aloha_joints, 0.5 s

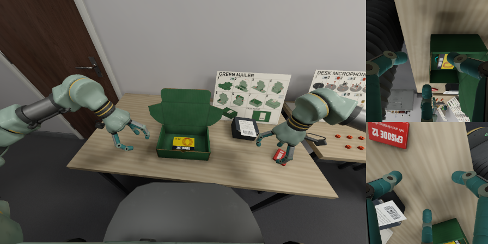R joints 90 73 -91 119 -124 108 71, 392 -379 922, -1 1 -100, -49 87 1, 87, tips 0 -52 147, 45 26 147, -45 26 147. L joints 77 58 -68 121 -107 98 58, 406 188 972, -3 -42 -91, 89 39 -22, 70, tips 0 43 145, 37 -21 146, -37 -22 145. Torso joints 338. Base. Head 1 45. Camera 106 0 1375, 70 1 -71, 1 -100 0
[1.344, 1.016, -1.183, 2.111, -1.864, 1.710, 1.016, 0.49, 0.000, 0.043, 0.145, 0.037, -0.021, 0.146, -0.037, -0.022, 0.145, 1.572, 1.281, -1.582, 2.072, -2.169, 1.888, 1.245, 0.62, 0.000, -0.052, 0.147, 0.045, 0.026, 0.147, -0.045, 0.026, 0.147, 0.338, 0.000, 0.000, 0.000, 0.011, 0.790]

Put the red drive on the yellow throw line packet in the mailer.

[1.344, 1.016, -1.184, 2.111, -1.864, 1.711, 1.016, 0.49, 0.000, 0.044, 0.146, 0.037, -0.021, 0.146, -0.037, -0.022, 0.146, 1.539, 1.352, -1.627, 1.702, -2.145, 1.793, 0.623, 0.62, 0.000, -0.051, 0.147, 0.045, 0.026, 0.147, -0.045, 0.026, 0.147, 0.338, 0.000, 0.000, 0.000, 0.010, 0.790]
